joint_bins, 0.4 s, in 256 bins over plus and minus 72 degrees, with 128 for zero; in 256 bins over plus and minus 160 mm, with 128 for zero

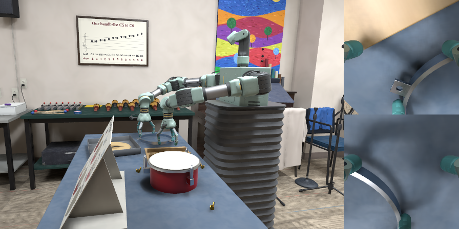R joints 84 47 -108 76 -112 79 -53, 554 -362 27, 1 0 -100, -49 -87 0, 103, tips 0 -59 147, 50 29 146, -50 35 146. L joints 78 -11 -103 75 -126 97 59, 419 -138 28, -4 7 -100, 100 2 -4, 103, tips 0 60 147, 50 -29 147, -50 -35 146. Torso joints 388. Base. Camera 709 1265 462, -21 -96 -18, -98 21 2

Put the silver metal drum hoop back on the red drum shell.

141 121 130 144 125 143 149 173 128 127 128 127 127 128 129 128 128 142 151 132 158 134 134 125 189 128 129 128 129 127 128 127 127 128 128 128 128 128
